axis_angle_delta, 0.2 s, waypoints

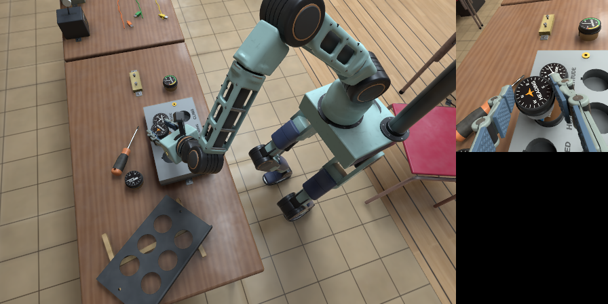R 574 -197 130, 19 -81 -56, -97 -22 -1, 52. Base. Camera 630 289 874, -25 -39 -89, -89 45 6

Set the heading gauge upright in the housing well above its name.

position: -2.5 0.3 -0.1; rotation: -0.02 0.02 -1.00 9.1; gripper: 4.3
